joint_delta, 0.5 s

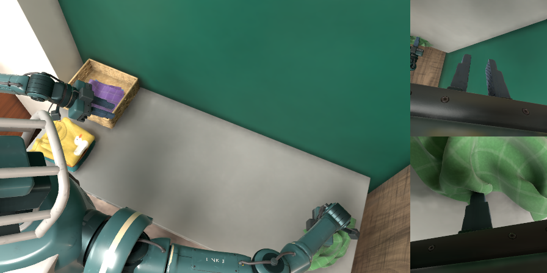R joints 67 75 -92 49 -79 69 47, 376 -675 794, -1 -1 -100, -97 -26 1, 0. L joints 91 57 -88 131 77 -45 21, 415 61 1023, 38 -65 -66, 86 50 0, 25. Torso joints 371. Base. Camera -15 -396 1911, 46 15 -88, 39 -92 5

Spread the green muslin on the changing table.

R535527512541470540521500 L500499500500500500500500
